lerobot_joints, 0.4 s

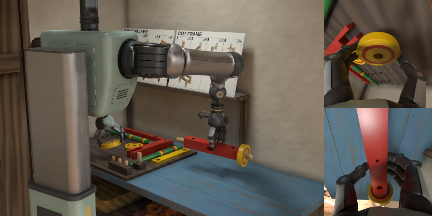R joints 84 29 -103 69 -72 1 132, 624 -223 152, 2 2 -100, 100 -2 2, 39, tips 0 -30 145, 23 27 146, 0 27 146, -23 27 146. L joints 79 59 -112 111 -46 -28 82, 510 294 105, 34 -3 -94, -60 77 -24, 92, tips 0 56 145, 23 -52 147, 0 -54 147, -23 -78 145. Torso joints 826. Base. Camera -1014 -947 731, 83 51 -23, 53 -85 0
{"right_j1.pos": 84.3, "right_j2.pos": 29.1, "right_j3.pos": -102.7, "right_j4.pos": 68.7, "right_j5.pos": -72.3, "right_j6.pos": 1.0, "right_j7.pos": 131.7, "right_grip.pos": 31, "right_thumb_x.pos": 0.0, "right_thumb_y.pos": -29.8, "right_thumb_z.pos": 144.9, "right_index_x.pos": 23.0, "right_index_y.pos": 27.4, "right_index_z.pos": 146.3, "right_middle_x.pos": 0.0, "right_middle_y.pos": 27.1, "right_middle_z.pos": 146.3, "right_ring_x.pos": -23.0, "right_ring_y.pos": 27.2, "right_ring_z.pos": 146.4, "left_j1.pos": 79.4, "left_j2.pos": 59.4, "left_j3.pos": -111.8, "left_j4.pos": 110.7, "left_j5.pos": -45.8, "left_j6.pos": -28.5, "left_j7.pos": 81.8, "left_grip.pos": 73, "left_thumb_x.pos": 0.0, "left_thumb_y.pos": 55.8, "left_thumb_z.pos": 144.9, "left_index_x.pos": 23.0, "left_index_y.pos": -51.8, "left_index_z.pos": 146.8, "left_middle_x.pos": 0.0, "left_middle_y.pos": -54.1, "left_middle_z.pos": 146.8, "left_ring_x.pos": -23.0, "left_ring_y.pos": -78.2, "left_ring_z.pos": 144.8, "t1.pos": 826.1, "forward.pos": 0.0, "left.pos": 0.0, "turn_left.pos": 0.0}

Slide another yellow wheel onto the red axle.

{"right_j1.pos": 84.5, "right_j2.pos": 29.1, "right_j3.pos": -102.7, "right_j4.pos": 68.9, "right_j5.pos": -72.5, "right_j6.pos": 0.8, "right_j7.pos": 131.9, "right_grip.pos": 19, "right_thumb_x.pos": 0.0, "right_thumb_y.pos": -6.0, "right_thumb_z.pos": 137.5, "right_index_x.pos": 23.0, "right_index_y.pos": 14.5, "right_index_z.pos": 143.2, "right_middle_x.pos": 0.0, "right_middle_y.pos": 12.8, "right_middle_z.pos": 141.7, "right_ring_x.pos": -23.0, "right_ring_y.pos": 14.2, "right_ring_z.pos": 143.5, "left_j1.pos": 77.6, "left_j2.pos": 60.9, "left_j3.pos": -107.6, "left_j4.pos": 104.7, "left_j5.pos": -36.0, "left_j6.pos": -11.8, "left_j7.pos": 81.8, "left_grip.pos": 62, "left_thumb_x.pos": 0.0, "left_thumb_y.pos": 28.1, "left_thumb_z.pos": 143.2, "left_index_x.pos": 23.0, "left_index_y.pos": -30.0, "left_index_z.pos": 145.9, "left_middle_x.pos": 0.0, "left_middle_y.pos": -32.3, "left_middle_z.pos": 146.8, "left_ring_x.pos": -23.0, "left_ring_y.pos": -78.3, "left_ring_z.pos": 144.8, "t1.pos": 825.9, "forward.pos": -0.1, "left.pos": -0.2, "turn_left.pos": 0.0}
